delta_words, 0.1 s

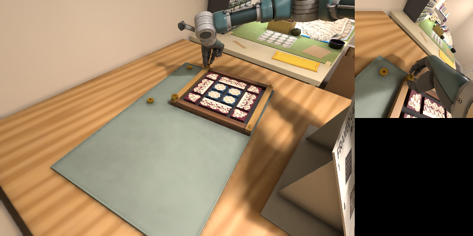R 149 460 894, 3 100 4, 51 -5 86, 20, tips 17 29 124, 25 64 126, 7 64 125, -10 43 56, -22 41 51. Base. Camera 522, 2 66 75, 100 -3 0

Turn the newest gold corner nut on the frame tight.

R right 2 up 4 away 1 ccw 27 open 6t500496500i500505500m500504500r500499500l500500500 B500500500
